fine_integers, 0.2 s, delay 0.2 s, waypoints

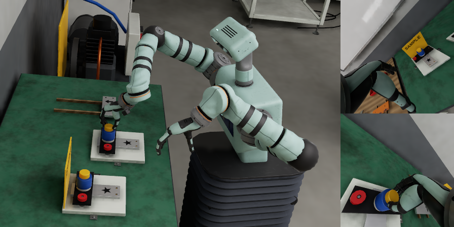R 557 -38 98, 0 0 -100, 77 -64 0, 26, tips 12 21 104, 18 61 105, 4 59 105. L 437 400 291, 0 0 -100, -100 0 0, 81, tips 13 10 103, 18 -89 104, 3 -90 105. Base. Camera 844 1564 1121, -27 -82 -50, -96 23 13
55655,-3791,9818,28426,13271,-6,2641,1245,2086,10404,1827,6056,10545,354,5919,10487,43719,39985,29134,22232,-22194,46,8060,1270,1033,10331,1783,-8905,10425,341,-8954,10524,0,0,0

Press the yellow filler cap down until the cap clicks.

55706,-3775,10195,28440,13242,-231,1179,1459,3515,10022,1701,4830,10225,354,5419,10287,43756,39893,29109,22216,-22193,-2,8060,1268,1033,10331,1784,-8905,10425,341,-8954,10524,-8,-5,0
